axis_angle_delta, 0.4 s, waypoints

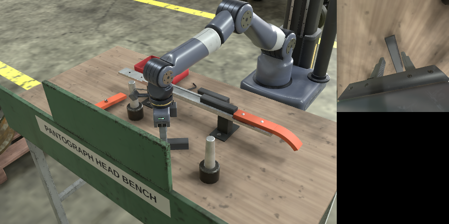R 694 -68 58, -1 0 -100, -76 -65 1, 47. Base. Camera 1292 498 744, -60 -54 -59, -64 76 -5

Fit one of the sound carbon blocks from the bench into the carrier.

position: -1.2 0.6 -3.3; gripper: 4.0
